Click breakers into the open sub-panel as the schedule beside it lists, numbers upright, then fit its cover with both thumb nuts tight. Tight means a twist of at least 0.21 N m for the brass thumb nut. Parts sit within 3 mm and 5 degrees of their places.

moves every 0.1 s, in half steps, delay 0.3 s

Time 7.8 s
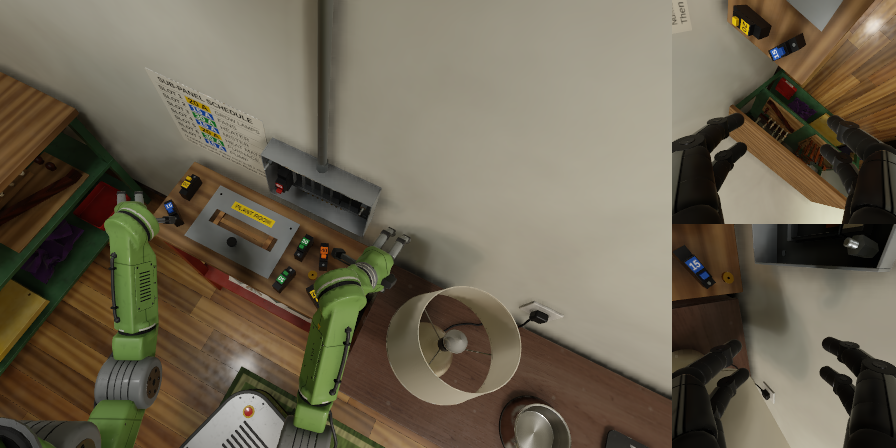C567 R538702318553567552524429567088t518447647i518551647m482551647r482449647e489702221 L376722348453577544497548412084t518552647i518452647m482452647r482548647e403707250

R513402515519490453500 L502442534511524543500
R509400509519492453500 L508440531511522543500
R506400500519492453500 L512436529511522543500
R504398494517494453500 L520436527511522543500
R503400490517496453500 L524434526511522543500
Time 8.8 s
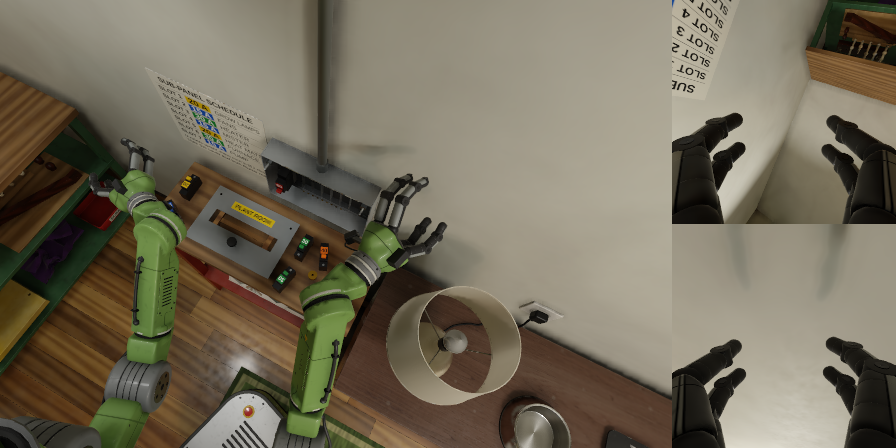C567 R543648323570493571449425542091t518447646i518553647m482553647r482447647e487703220 L380689367439520577430533437090t518553647i518447647m482447647r482553647e406710249

R487416461511508453500 L554436508511518545500
R483422457509510452500 L558438506511518545500
R481428457507510450500 L562440502513518545500
R477434456505512450500 L568444498513518545500
R475438456505514452500 L571448495513516545500
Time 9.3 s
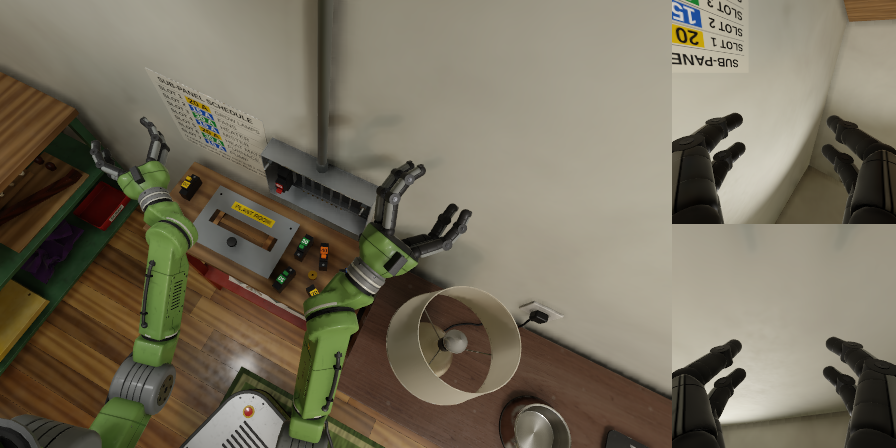C567 R540623315561457566423450539091t518447646i518553647m482553647r482447647e488704219 L393671371451491587413506452090t518553647i518447647m482447647r482553647e408711249

R475444456505516452500 L573450491513516545500
R473450456503516454500 L575452487513516545500
R471456460501516454500 L577458483513514545500
R469462460501518454500 L579462481513514545500
R470468462499520454500 L582468479513514545500
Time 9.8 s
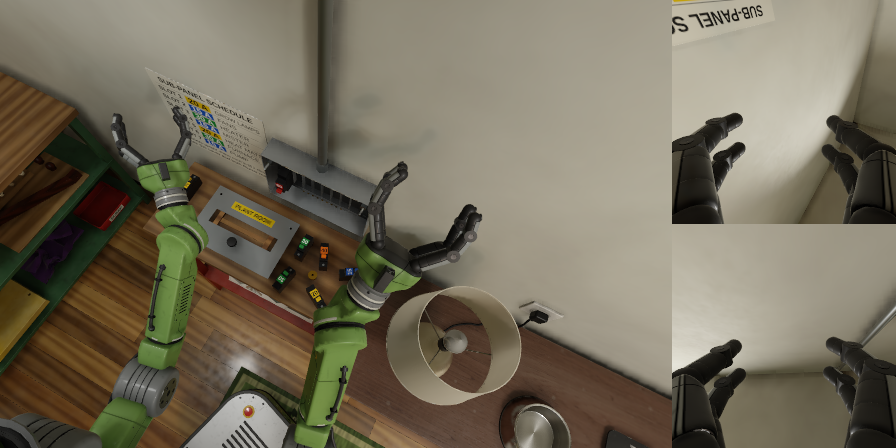C567 R533606305544431558414485548091t518447646i518553647m482553647r482447647e490706217 L412655371474466590411474464090t518553647i518447647m482447647r482553647e409712248

R472474466499522456500 L582472477513514545500
R479484477500514470500 L557482482510510531500
R491492487501506488500
L502500496502502502500
hold
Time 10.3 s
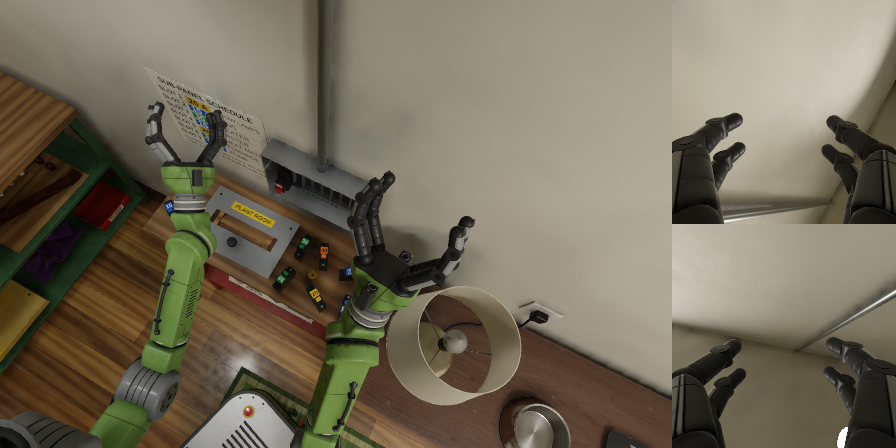C567 R524597296524418553424519563091t518447646i518553647m482553647r482447647e493707215 L434646367501451587423444469090t518553647i518447647m482447647r482553647e410713247

hold
hold
R502502494 L500500494
R503504492 L501500492
hold
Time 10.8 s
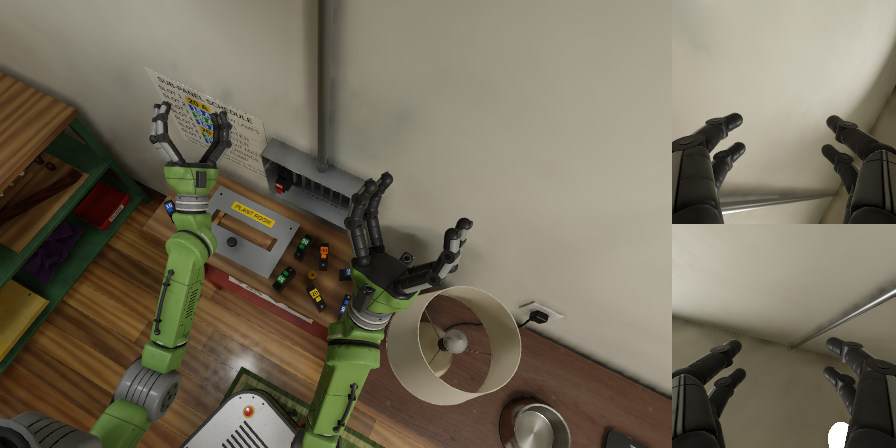C567 R523596296522418552426520564091t518447646i518553647m482553647r482447647e493707215 L435646366503450586424442469090t518553647i518447647m482447647r482553647e411713247

hold
hold
hold
R491496489497510484500 L535496484507506518500
R481492483494522468500 L570490473512510537500
R479494481493530461500 L584490465515510545500
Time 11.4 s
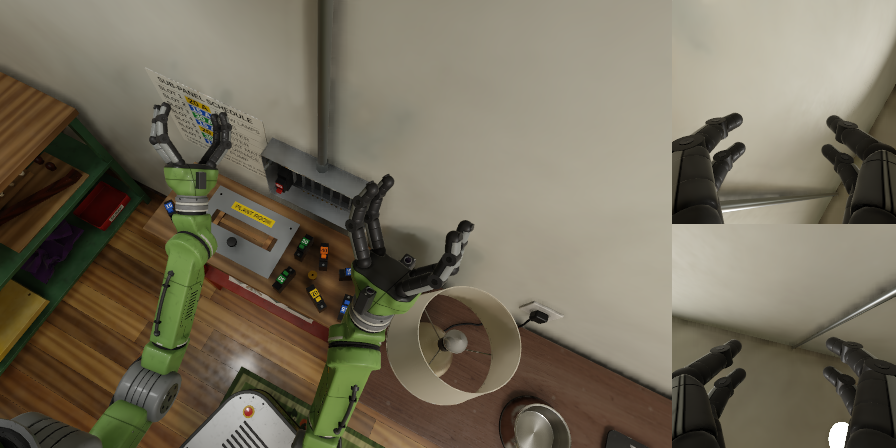C567 R524596295522418552425520564091t518447646i518553647m482553647r482447647e493707214 L435645366503450586424442469090t518553647i518447647m482447647r482553647e410713246

R481496481493532461500 L585494463515512547500
R483500487493530461500 L583502463515512547500
R485504491491530461500 L581506463515512547500
R486506493490530463500 L581514463515510545500
R488508495490532463500 L577518461517510545500
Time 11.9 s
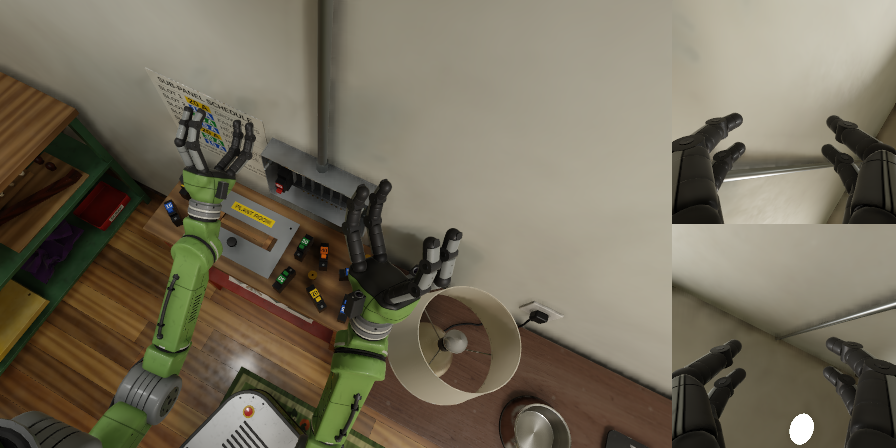C567 R519595292512416553447540575091t518447646i518553647m482553647r482447647e494707211 L452643360524446581442425468090t518553647i518447647m482447647r482553647e411712245

R492510495488530463500 L573524461517510547500
R494514498486530465500 L571528461517510547500
R498518500484530465500 L567532460517510547500
R502520500484532465500 L563536460517510547500
R508522501484532467500 L557540460517510545500
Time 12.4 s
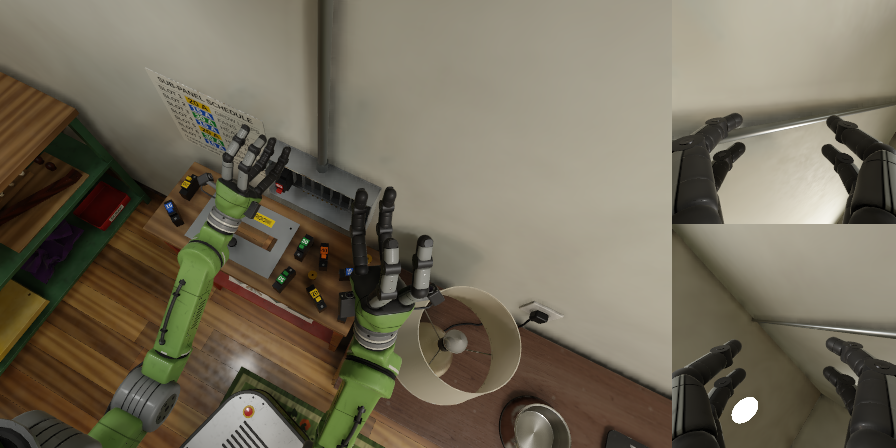C567 R516596292500420560486559579091t518447646i518553647m482553647r482447647e496707209 L473647351552452570473413460090t518553647i518447647m482447647r482553647e411710242

R512526503482530467500 L553546459517510545500
R516528503480530469500 L549550463517510545500
R522532501478530468500 L545552463515510545500
R528534498478532470500 L538556464515510547500
R532536496478532470500 L532556464517510545500
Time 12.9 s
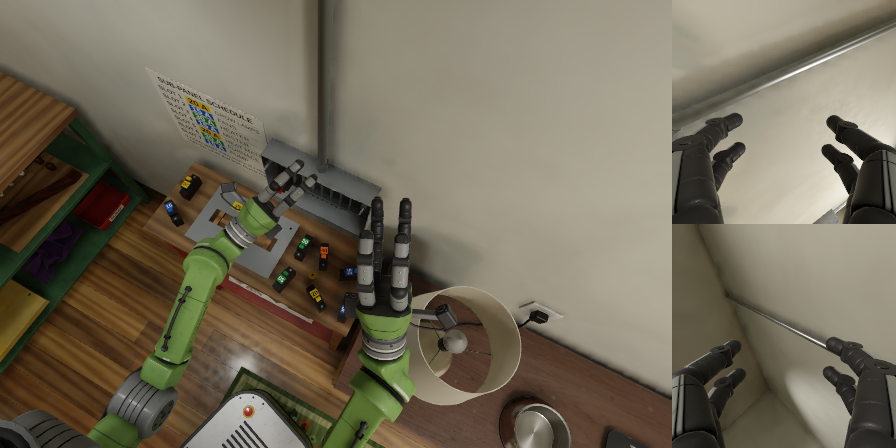C567 R517602293495431572528568568091t518447646i518553647m482553647r482447647e498707205 L490657341574468559505415447090t518553647i518447647m482447647r482553647e411708240

R537536492476532472500 L526558466517510545500
R545540491474532474500 L520560467517510545500
R551540485472532474500e509494493 L514562471515510545500e504504504
R555544480470532476500e517494487 L510564473515510545500
R562546474469532480500e515494487 L504564474515510545500
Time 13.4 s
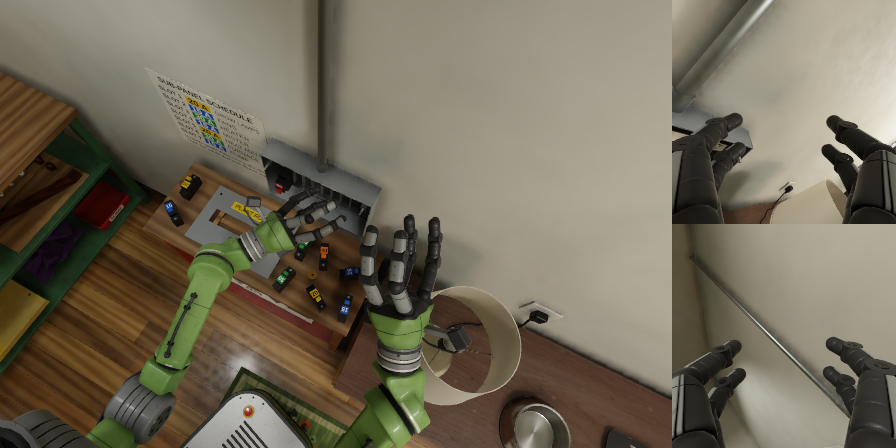C567 R525611294501448585563567540091t518447646i518553647m482553647r482447647e500707201 L500672332587494549533432434090t518553647i518447647m482447647r482553647e411707238

R564546466469532482500e515496485 L498562476515510545500
R569548458467532484500 L490564475515510547500
R569546450467534484500 L485564477515510547500e504502502
R572544443467534488500 L479560483515508545500
R572544435464534492500 L473558486513508545500
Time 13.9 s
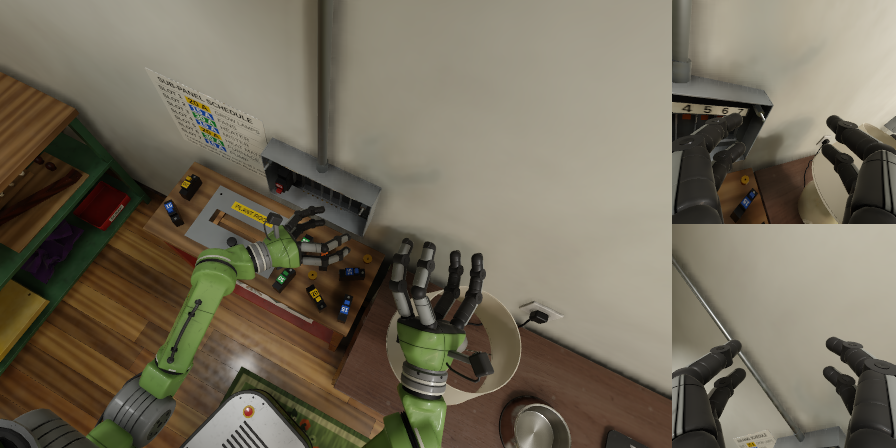C567 R541623289519470594582557501091t518447646i518553647m482553647r482447647e503707196 L502689325587523543549460423090t518553647i518447647m482447647r482553647e410706237

R571538422464534494500 L465556488513508547500
R566538412464536496500 L459556489513508547500
R563534400464536498500 L452550491511506547500
R557532393464534500500 L448546493511506549500
R554530385462534502500 L442544492511506549500
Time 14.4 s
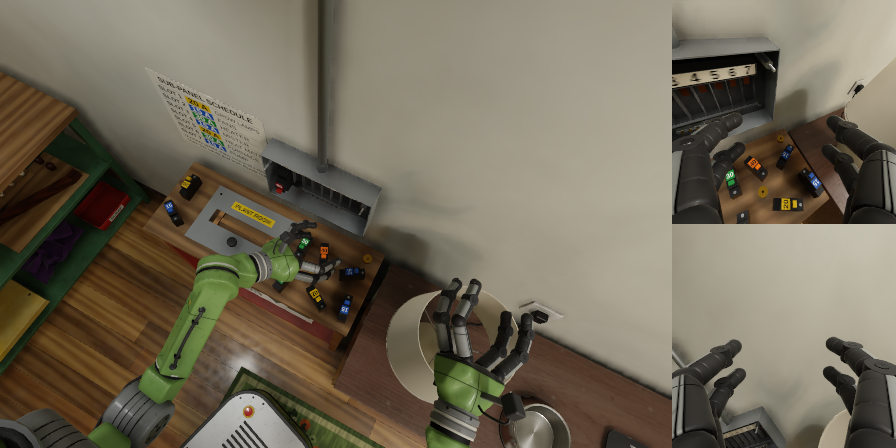C567 R561636273545496589582542461091t518447646i518553647m482553647r482447647e507707190 L496706321575552542553493415090t518553647i518447647m482447647r482553647e410707236

R548528381462534502500 L438540494509504549500
R540526374462532504500 L434534496507504549500
R534524380464530504500 L436528496507504545500
R519514423478520503500 L456516495504502528500
R506506472490508501500 L482508497
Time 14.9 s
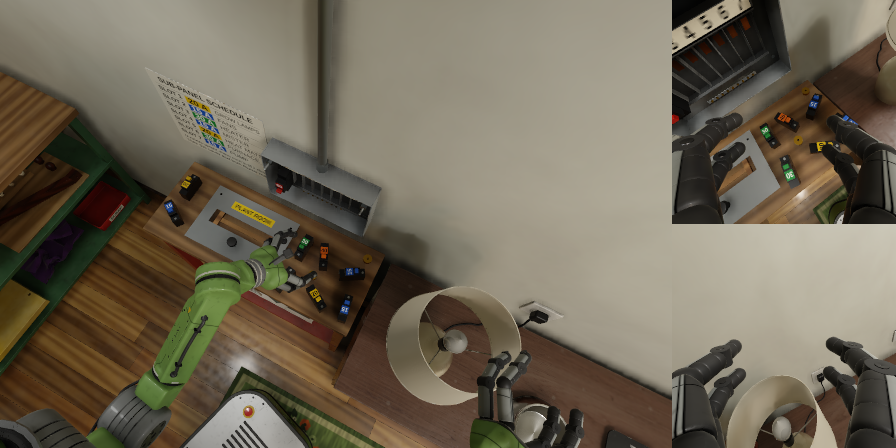C567 R577644244570521568564523427091t518447646i518553647m482553647r482447647e509703183 L481719320550574545544523413090t518553647i518447647m482447647r482553647e409705234

L498504500500500502500
hold
hold
hold
hold
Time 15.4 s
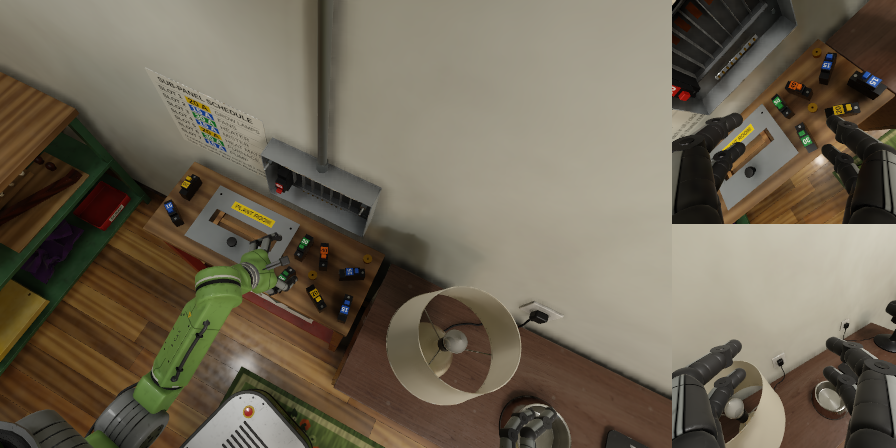C567 R582648227578533553553510416091t518447646i518553647m482553647r482447647e510700179 L472723319534582547536535413090t518553647i518447647m482447647r482553647e409704233

R494502498 L496500498
R494502500 L496502500
R496500500
hold
hold
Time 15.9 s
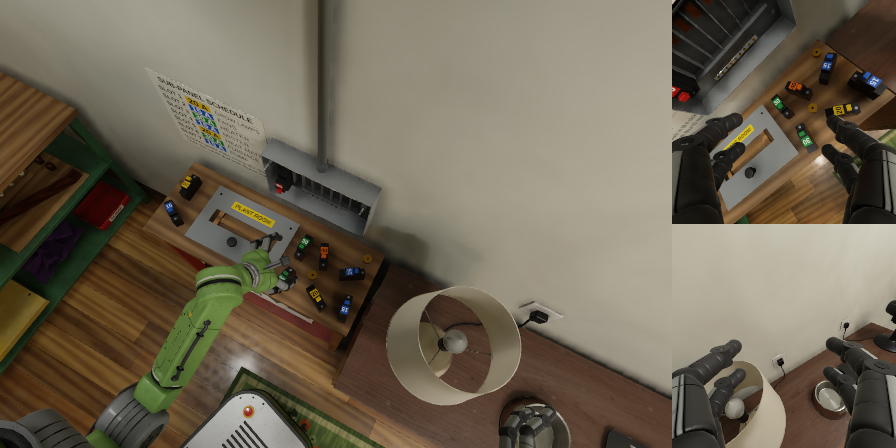C567 R581648227578533553553510416091t518447646i518553647m482553647r482447647e510700179 L472723319534582547536535413090t518553647i518447647m482447647r482553647e409704233

hold
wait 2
Le509514513
hold
Le511518515
hold
